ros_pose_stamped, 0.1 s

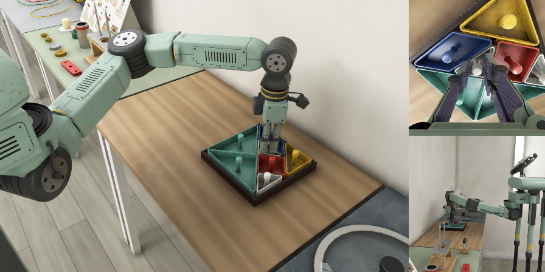R 718 -231 55, 0 0 -100, -74 -67 0, 23. Base. Camera 79 -567 635, 59 52 -62, 65 -76 -1
pose: {position: {x: 0.7178, y: -0.2310, z: 0.0551}, orientation: {x: -0.915, y: 0.404, z: 0.001, w: 0.001}}
gripper: {position: 0.0235}
base: {forward: 0.0000, left: 0.0000, turn_left: 0.000}

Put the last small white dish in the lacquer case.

pose: {position: {x: 0.7178, y: -0.2310, z: 0.0621}, orientation: {x: -0.915, y: 0.403, z: 0.001, w: 0.001}}
gripper: {position: 0.0315}
base: {forward: -0.0001, left: 0.0001, turn_left: 0.000}
